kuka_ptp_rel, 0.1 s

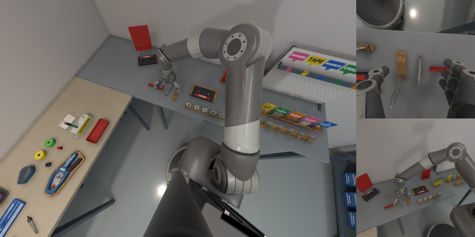R joints -29 49 37 91 -51 59 -36, 401 505 95, 0 4 -100, -16 99 4, 134, tips 0 -80 176, 30 78 178, 0 77 178, -30 77 178. Torso joints 823. Base. Camera -11 185 816, 31 18 -93, 50 -87 0

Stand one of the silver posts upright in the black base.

PTP_REL {A1 2.80, A2 -0.81, A3 0.98, A4 -0.16, A5 1.05, A6 0.63, A7 -3.22}
GRIP(116.9)
SET_thumb({thumb_x 0.0, thumb_y 2.1, thumb_z -0.2})
SET_index({index_x 0.0, index_y -3.1, index_z -0.5})
SET_middle({middle_x 0.0, middle_y -3.4, middle_z -0.4})
SET_ring({ring_x 0.0, ring_y -2.8, ring_z -0.1})
